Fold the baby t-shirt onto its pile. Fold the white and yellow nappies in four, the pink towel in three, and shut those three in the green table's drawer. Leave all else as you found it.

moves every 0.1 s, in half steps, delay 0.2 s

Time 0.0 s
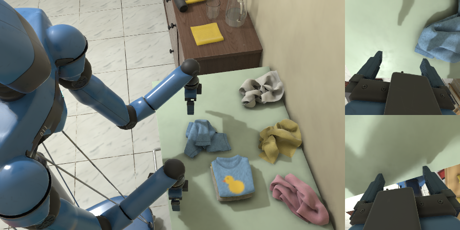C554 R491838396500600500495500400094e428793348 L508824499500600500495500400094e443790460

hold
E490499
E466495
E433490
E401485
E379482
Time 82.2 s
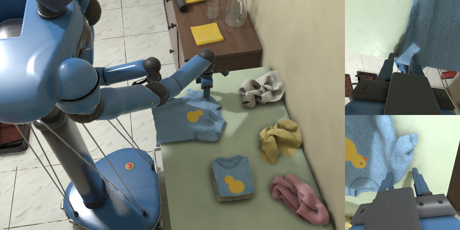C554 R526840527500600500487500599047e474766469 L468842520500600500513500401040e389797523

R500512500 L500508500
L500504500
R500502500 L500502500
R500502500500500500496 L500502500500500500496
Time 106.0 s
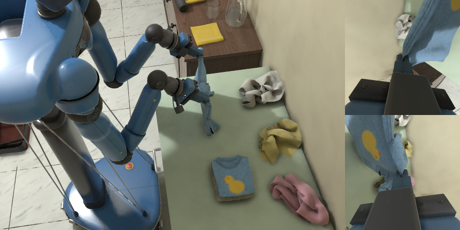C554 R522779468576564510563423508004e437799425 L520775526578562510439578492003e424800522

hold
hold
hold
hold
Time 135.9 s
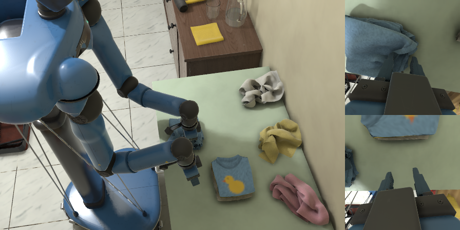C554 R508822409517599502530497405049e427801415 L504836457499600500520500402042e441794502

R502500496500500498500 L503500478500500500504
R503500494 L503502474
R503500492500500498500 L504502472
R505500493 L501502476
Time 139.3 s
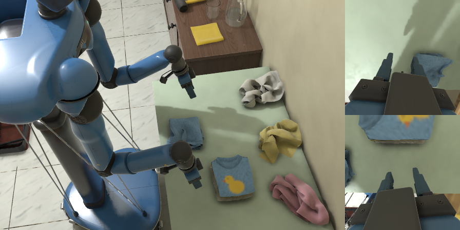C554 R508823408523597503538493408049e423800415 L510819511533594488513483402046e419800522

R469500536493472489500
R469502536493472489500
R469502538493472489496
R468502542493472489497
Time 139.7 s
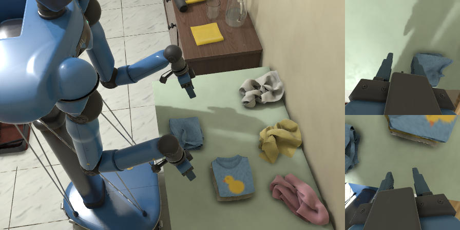C554 R502823415530595503554486417046e414800415 L510819511533594488513483402046e419800522

R468502542494474487500
R468502542492474487500
R468502542490472487500
R470502543490472487497
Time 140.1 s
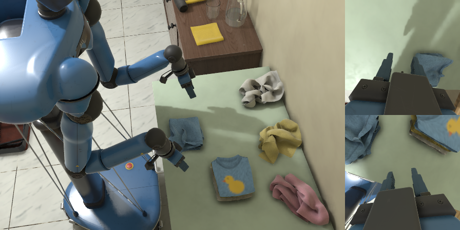C554 R494823425538592504569474433043e398796410 L510819511533594488513483402046e419800522

R471502541489474489500
R473502541489474489500
R475504541490472487500
R472510543488472486497
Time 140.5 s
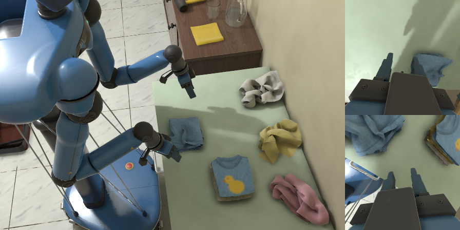C554 R489824433545589505578463449040e392792401 L510819511533594488513483402046e419800522

R472514545488474486500
R474518547486474486500
R474520547484472486500
R476522547484472486500
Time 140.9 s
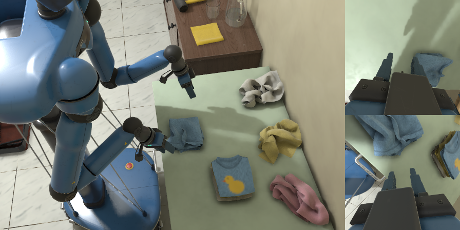C554 R482827444554584506582449472037e397789382 L510819511533594488513483402046e419800522

R478522546483474488500
R479518540485476490497
R485512524491484493500
R495506509496494498500
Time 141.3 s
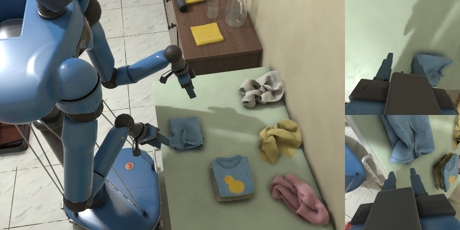C554 R478831453560579507580440493037e408790377 L510819511533594488513483402046e419800522

hold
hold
hold
hold
R503508508496492503500
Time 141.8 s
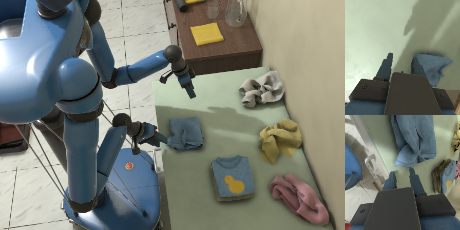C554 R477832455562578508579438499034e412790376 L510819511533594488513483402046e419800522

R508518517491486509500
R510522517489488509500
R512522516491490507500
R513524510
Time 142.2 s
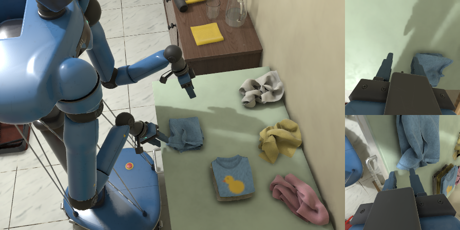C554 R478835457558581508581442507034e411792379 L510819511533594488513483402046e419800522

R516522504
R518514502
R518504502
R512498502
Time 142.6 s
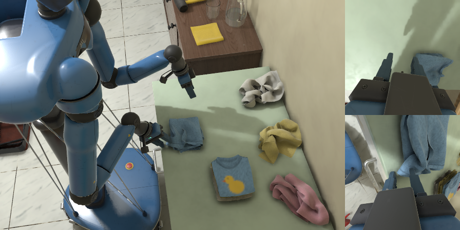C554 R482840459556583507582444511034e410794385 L510819511533594488513483402046e419800522

hold
hold
R500500500500500500497
hold
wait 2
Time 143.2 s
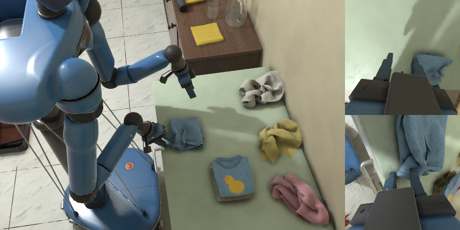C554 R483840459556583507582444511034e410794386 L510819511533594488513483402046e419800522

hold
hold
R500498500500500500492
hold
hold
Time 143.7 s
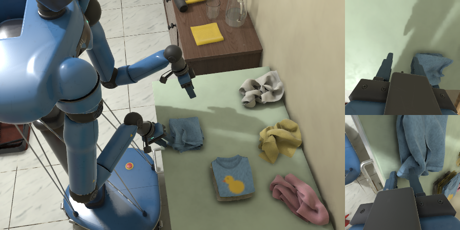C554 R483840460556583507582444511024e410794386 L510819511533594488513483402046e419800522

hold
R500498500500500500490
R500498500500500500490
hold
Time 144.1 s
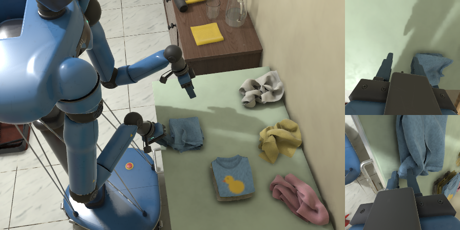C554 R483840460556583507582444511013e410794386 L510819511533594488513483402046e419800522

hold
R500498500500500500495
hold
hold
hold
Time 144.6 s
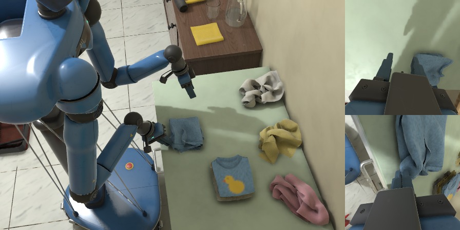C554 R483839460556583507582444511006e410794386 L510819511533594488513483402046e419800522

R498498500500500500495
hold
hold
hold
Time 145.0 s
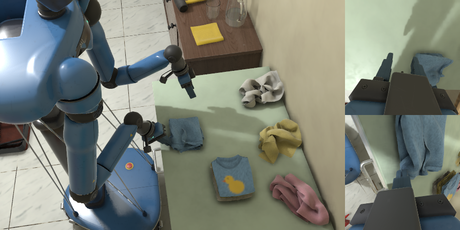C554 R483839460556583507582444511002e410794386 L510819511533594488513483402046e419800522

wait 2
R502494496500490500500
R505490495500480500500
R505488493500478500500
R505486491500478498500
R505488491501478496500
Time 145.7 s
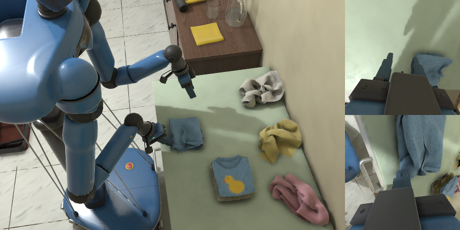C554 R484838459555583511581444517002e408793385 L510819511533594488513483402046e419800522

R505488491502476496500
R507490491502476496500
R507492493502478496500
R507498493500478498500
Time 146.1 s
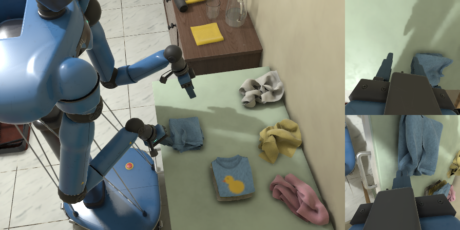C554 R485835457553582523575442532002e398791386 L510819511533594488513483402046e419800522

R511500493502476498500
R513500494502476498500
R513500496502474498500
R515500496502474500500
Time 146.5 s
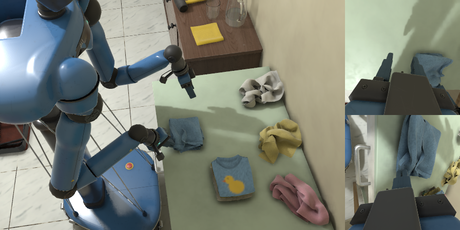C554 R487835455550581532569441542002e392790390 L510819511533594488513483402046e419800522

R515498496502474500500
R512498498501474496500
R510500497501476494500
R506500497500486498500
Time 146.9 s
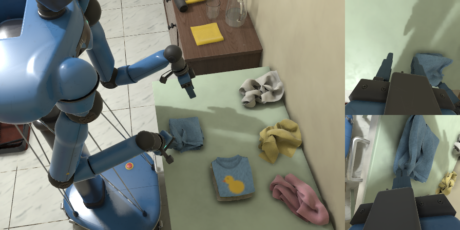C554 R490835454543580542559440554002e390791401 L510819511533594488513483402046e419800522

hold
R500500500498498500500
hold
hold
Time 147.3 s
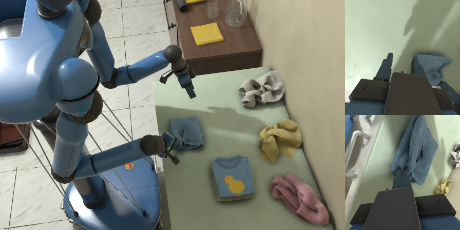C554 R491835454540579547551438560002e391793405 L510819511533594488513483402046e419800522

R497502490502494498500
R497504477504486497500
R495504477504486497500
R496504481502490498510
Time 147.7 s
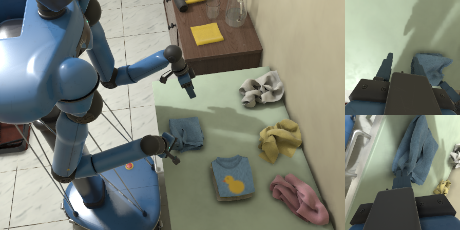C554 R491835453539578548550438561002e390792406 L510819511533594488513483402046e419800522

R497502490500494500505
R500500498500498500509
R500498500
R500498500500500500507
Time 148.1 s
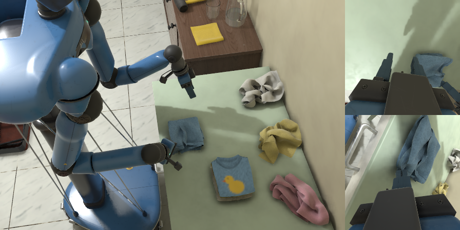C554 R490836449536577553544436563002e389792412 L510819511533594488513483402046e419800522

hold
hold
hold
R500498500500500500503
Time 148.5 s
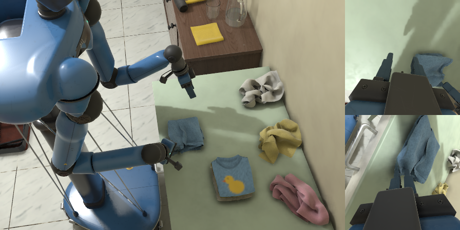C554 R490835449536577553543436563019e389792412 L510819511533594488513483402046e419800522

hold
R498498498
R491496489
R484494480
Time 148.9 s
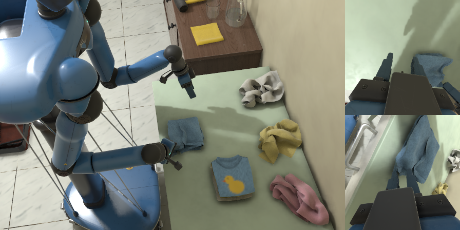C554 R490835449536577553543436563022e389792412 L510819511533594488513483402046e419800522

R481492473
R482490471500500500503
R491488477500502502500
R500488482499506506508
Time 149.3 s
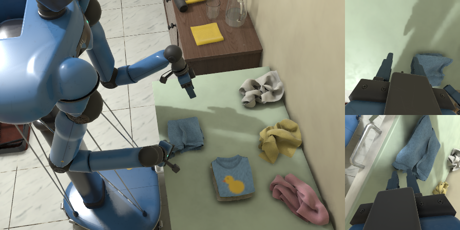C554 R488834445536577553543436563022e386791416 L510819511533594488513483402046e419800522

R506486483497512510500
R508484485496518514508
R510484485496522518500
R510484487495526520507
